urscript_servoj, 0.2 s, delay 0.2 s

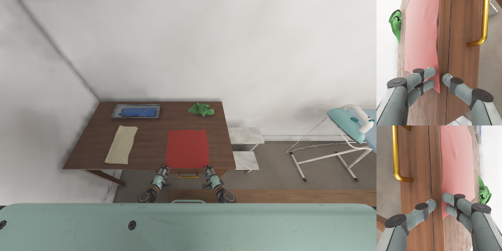R joints -30 -7 83 94 -17 -102, 351 -117 800, 79 30 -54, 56 1 83, 12, tips 0 -14 145, 12 13 147, -12 18 147. L joints -31 -5 84 94 -16 -100, 351 138 802, 79 -27 -54, -56 0 -83, 12, tips 0 14 145, 12 -14 147, -12 -16 147. Torso joints 877. Base. Head 0 55. Camera 122 0 1633, 57 0 -82, 0 -100 0
servoj([-0.5311, -0.1287, 1.4433, 1.6372, -0.2961, -1.7796]) # right
rq_move(230) # right
set_thumb([0.000, -0.014, 0.145]) # right
set_index([0.012, 0.013, 0.147]) # right
set_middle([-0.012, 0.018, 0.147]) # right
servoj([-0.5413, -0.0931, 1.4667, 1.6437, -0.2715, -1.7467]) # left
rq_move(231) # left
set_thumb([0.000, 0.014, 0.145]) # left
set_index([0.012, -0.014, 0.147]) # left
set_middle([-0.012, -0.016, 0.147]) # left
set_torso([0.877])
set_base([0.000, 0.000, 0.0000])
set_head([0.0010, 0.9590])

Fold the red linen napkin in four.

servoj([-0.5453, -0.1321, 1.4646, 1.6085, -0.2973, -1.7525]) # right
rq_move(255) # right
set_thumb([0.000, -0.007, 0.146]) # right
set_index([0.012, 0.006, 0.147]) # right
set_middle([-0.012, 0.010, 0.146]) # right
servoj([-0.5559, -0.0972, 1.4891, 1.6102, -0.2720, -1.7161]) # left
rq_move(254) # left
set_thumb([0.000, 0.007, 0.145]) # left
set_index([0.012, -0.007, 0.146]) # left
set_middle([-0.012, -0.010, 0.147]) # left
set_head([0.0021, 0.9588])
